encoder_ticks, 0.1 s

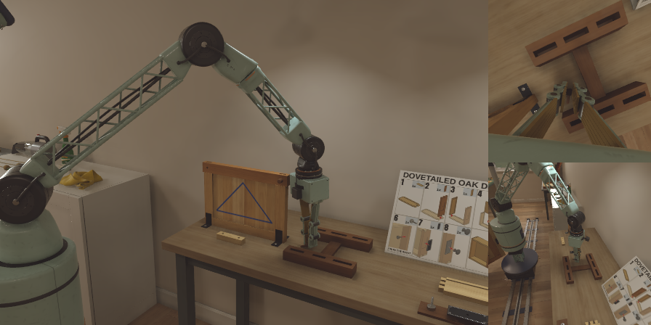R joints 44 48 90 1 38 -12, 666 -616 40, 6 -5 -100, -54 -84 1, 14. Torso joints 25. Base. Camera -594 -1089 673, 83 49 -26, 51 -86 0
2551,2592,3073,2055,2478,1908,14,25,0,0,2048

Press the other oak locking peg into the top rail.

2549,2556,3081,2029,2503,1775,0,26,0,0,2048
